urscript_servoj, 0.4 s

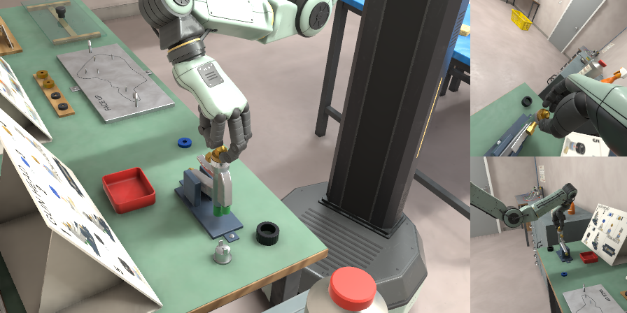R joints 11 41 69 39 -108 -81, 692 7 187, 0 0 -100, 11 99 0, 26, tips 20 33 149, 31 78 150, 7 78 150, -14 49 74. Torso joints 684. Base. Camera 1302 503 747, -64 -48 -60, -63 77 5
servoj([0.1868, 0.7132, 1.2052, 0.6832, -1.8904, -1.4153])
rq_move(196)
set_thumb([0.020, 0.033, 0.149])
set_index([0.031, 0.078, 0.150])
set_middle([0.007, 0.078, 0.150])
set_ring([-0.014, 0.049, 0.074])
set_torso([0.684])
set_base([0.000, 0.000, 0.0000])

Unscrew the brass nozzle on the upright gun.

servoj([0.1695, 0.5096, 1.5740, 0.5166, -1.6645, -0.7966])
rq_move(197)
set_thumb([0.019, 0.033, 0.149])
set_index([0.031, 0.079, 0.150])
set_middle([0.008, 0.079, 0.150])
set_ring([-0.014, 0.049, 0.079])
set_base([0.000, 0.000, -0.0004])
